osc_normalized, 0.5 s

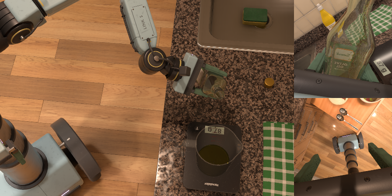R 421 4 422, 0 0 -100, 0 -100 0, 110. L 467 623 168, 70 61 -37, 31 -73 -61, 61. Camera 860 122 1314, -38 24 -89, 61 79 -5

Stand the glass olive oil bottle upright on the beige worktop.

[0.000, 0.000, 0.000, 0.000, 0.000, 0.000, -1.00, -0.124, 0.140, 0.014, -0.303, -0.435, 0.007, 0.06]
